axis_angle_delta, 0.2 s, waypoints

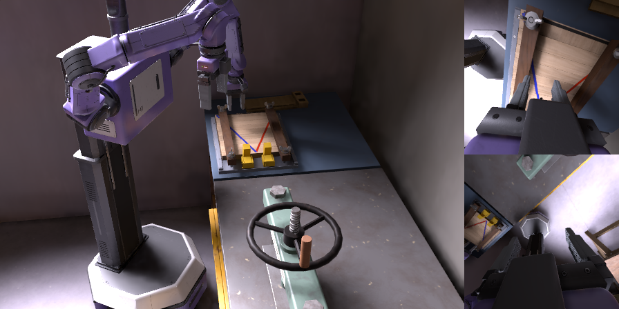R 471 -186 549, 0 0 -100, 0 -100 0, 94. L 260 450 143, 0 0 -100, 81 58 0, 46. Base. Camera 1007 -1281 1197, -33 75 -57, 92 40 -1

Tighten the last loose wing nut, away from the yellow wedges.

right position: 0.0 0.0 0.0
left position: -2.9 2.4 0.2; rotation: 0.00 0.00 1.00 29.5
base: 0.0 0.0 0.0
